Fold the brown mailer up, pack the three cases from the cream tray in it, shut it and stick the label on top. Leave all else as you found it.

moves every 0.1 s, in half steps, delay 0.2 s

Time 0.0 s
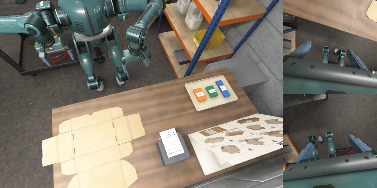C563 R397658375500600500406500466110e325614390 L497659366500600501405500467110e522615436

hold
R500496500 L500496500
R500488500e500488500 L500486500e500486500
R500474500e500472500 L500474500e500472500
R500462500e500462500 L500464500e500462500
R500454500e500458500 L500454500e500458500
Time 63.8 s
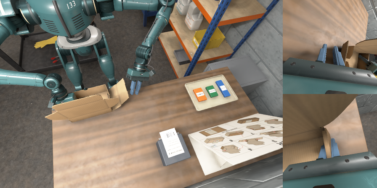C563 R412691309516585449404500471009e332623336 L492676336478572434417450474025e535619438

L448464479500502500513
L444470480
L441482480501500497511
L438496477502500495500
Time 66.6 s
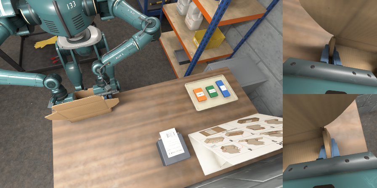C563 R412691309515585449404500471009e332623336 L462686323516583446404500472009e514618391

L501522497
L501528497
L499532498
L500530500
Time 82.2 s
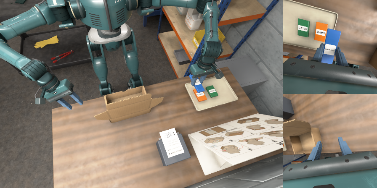C563 R428660313541587472410534474051e345614371 L569666347504599487404501472035e582609428

L380498487e474490450
L379500485e466486443
L379500485
L378500486
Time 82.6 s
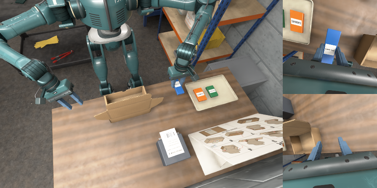C563 R428660313541587472410534474051e345614371 L543666344504599487404501472035e576606417

L380500480
L382500472e435494429
L385502464e428492433
L385504460e416496432
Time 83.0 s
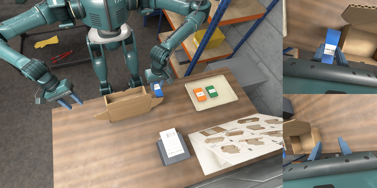C563 R428660313541587472410534474051e345614371 L516667339504599487404501472035e564605402

L386504457e410502437
L388504456e403508442
L389504458e401508452
L392504461e399508460
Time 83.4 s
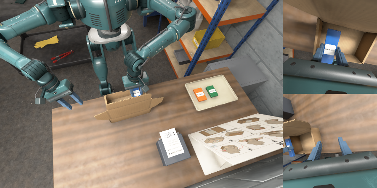C563 R428660313541587472410534474051e345614371 L495668331504599487404501472035e550605391

L435502476498500501500
L478500491
hold
hold
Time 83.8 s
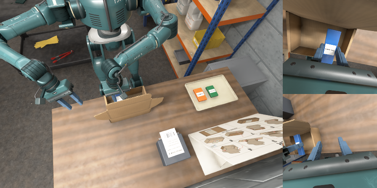C563 R428660313541587472410534474051e345615371 L476669325505599487404501472035e530607382

hold
hold
L502530499
L501558497
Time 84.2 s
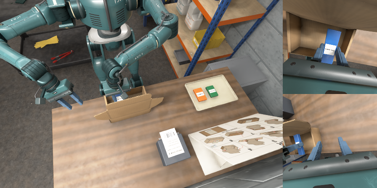C563 R428660313541587472410534474051e345615371 L477668325504599487404500472035e530607382

L501570497
L501564497
L500560500
L498550501e495522498
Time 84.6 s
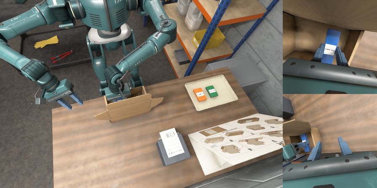C563 R428660313541587472410534474051e345615371 L477680324504599487404500472035e530612381

Re502494499 L500538500e496514497
L500524500500500500513e497510499
L500512500
hold
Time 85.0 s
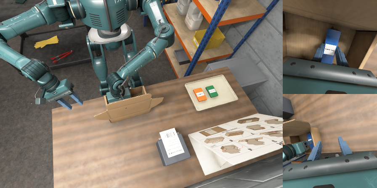C563 R428660313541587472410534474051e345614371 L477691324504599487404500472041e529618381

hold
hold
hold
L499448503497500499500
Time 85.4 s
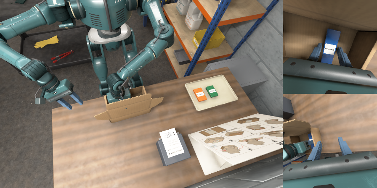C563 R428660313541587472410534474051e345614371 L477691324504599487404500472048e528619381

L503396505496500500503
L521388512496500500500e536434516
L549410519497500499505e554442525
L582444527e577460536
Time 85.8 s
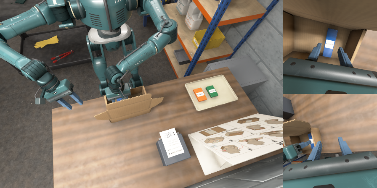C563 R428660313541587472410534474051e345614371 L478677325504599484404500472051e531613382

L607476533499500498506
L617490535
L618492537502500499505
L618492534
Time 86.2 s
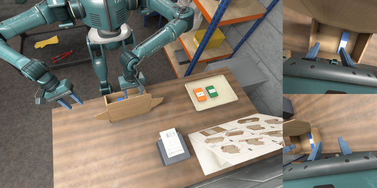C563 R428660313541587472410534474051e345614371 L497667331505598483404500472062e547604389

L621494530e576500570
L621500521e563502565
L623504512503500501500e555510562
L627508505e544514554
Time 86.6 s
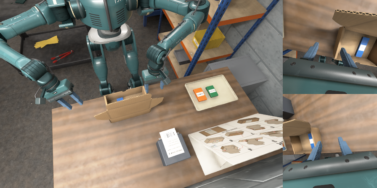C563 R428660313541587472410534474051e345614371 L523665338505598483404500472067e566604404

L626510504e534510548
L622510503502500499500
L622506503502500499500
L626508504502500499500
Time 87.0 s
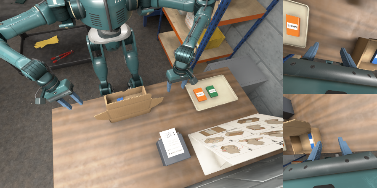C563 R428660313541587472410534474051e345614371 L550667340504599484404499473067e576606417

L626508504502500499500
L623508503502500499500e506506508
L612508502502500499500
L572504501
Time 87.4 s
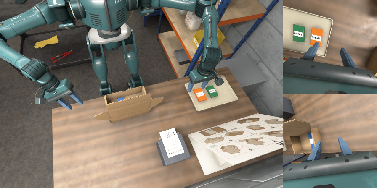C563 R428660313541587472410534474051e345614371 L577668341504599486404500473067e580610423

hold
hold
hold
hold
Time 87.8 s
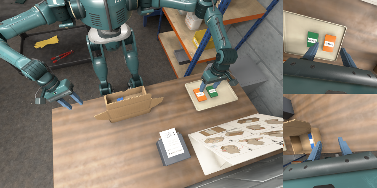C563 R428660313541587472410534474051e345614371 L590669341504599486404500473067e580611423

hold
L499500498
hold
hold
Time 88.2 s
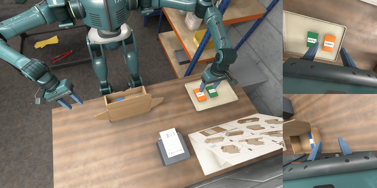C563 R428660313541587472410534474051e345614371 L590669341504599486404500473067e580611423

hold
L495546509
L493588519500502500500
L499590516
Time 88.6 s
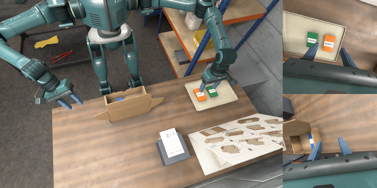C563 R428660313541587472410534474051e345614371 L589670341504599486404500473067e580611423

L499572507
L498550501
L500536500e498506492
L502518499
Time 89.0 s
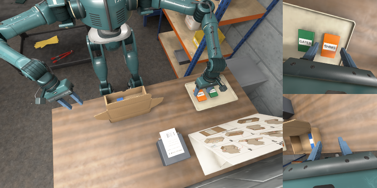C563 R428660313541587472410534474051e345614371 L588688344504599486404500474067e581618425

L500506500
hold
L500500500500500500473
hold
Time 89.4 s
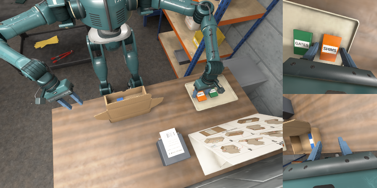C563 R428660313541587472410534474051e345614371 L588692344504599486404500474067e581619424

hold
hold
hold
hold
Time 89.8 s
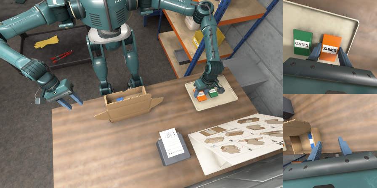C563 R428660313541587472410534474051e345614371 L589692344504599486404500474049e581619424

hold
hold
L500448500
L496400502
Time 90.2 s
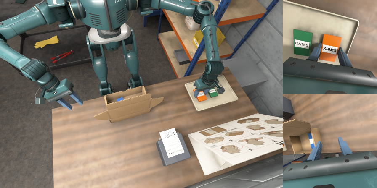C563 R428660313541587472410534474051e345614371 L589692344504599486404500474049e581619424

L478382500
L453400498
L421438494e494468492
L393472494e490476485
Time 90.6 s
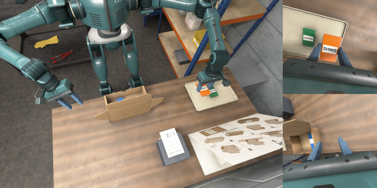C563 R428660313541587472410534474051e345614371 L585672344504599486404500474049e582613426

L381492493e487484477
L379498494501498502500
L378500492
L378500492
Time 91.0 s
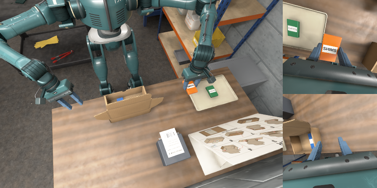C563 R428660313541587472410534474051e345614371 L563666342504599486404501473049e580608423

L379498494e468488451
L379500494e461488448
L379500488e451490439
L382502481e443492437
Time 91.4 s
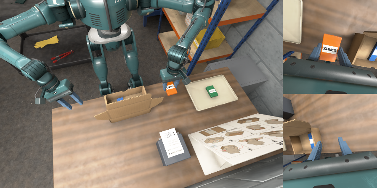C563 R428660313541587472410534474051e345614371 L536666341504599487404500473049e574606414

L385504469e432496433
L388506461e420500430
L390506456e413502435
L397506457
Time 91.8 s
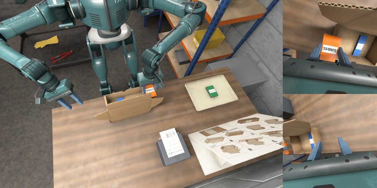C563 R428660313541587472410534474051e345614371 L508667334504599487404501473049e557604396

L436504473
L480502492
hold
L503498501
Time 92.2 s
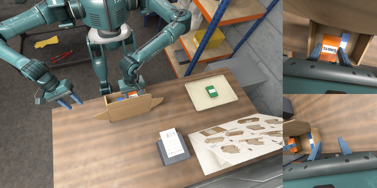C563 R428660313541587472410534474051e345614371 L493668328504599487404500473049e544606388

hold
hold
hold
L503498501
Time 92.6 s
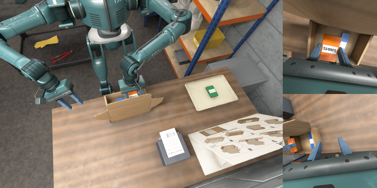C563 R428660313541587472410534474051e345614371 L493668328504599487404500473049e545606388

hold
hold
hold
L501530497
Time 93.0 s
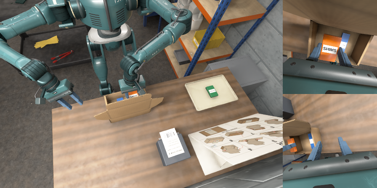C563 R428660313541587472410534474051e345614371 L494668328504599487404500473049e545606388

L500560496
L500574496
L501566497
L500558500e496522497
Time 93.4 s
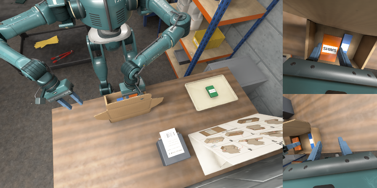C563 R428660313541587472410534474051e345614371 L494679327504599487404500473049e544611387

L500550500
L500538500
L500526500500498500513
L500512500
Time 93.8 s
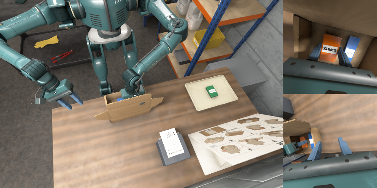C563 R428660313541587472410534474051e345614371 L494690328504599487404500473049e543616386

L500504500500500500500
hold
hold
hold
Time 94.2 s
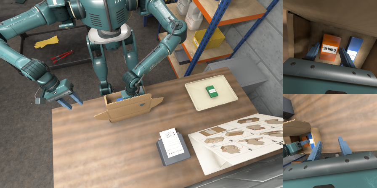C563 R428660313541587472410534474051e345614371 L494691327504599487404500472062e543617386

L499446503497500499500
L503396505495500498500
L522386514e531434523
L547406524497500499505
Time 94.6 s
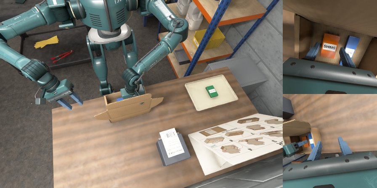C563 R428660313541587472410534474051e345614371 L494680328505599484404500472062e545612387

L582440532
L608470539500500500506
L620488537e583496571
L622492532e572498572
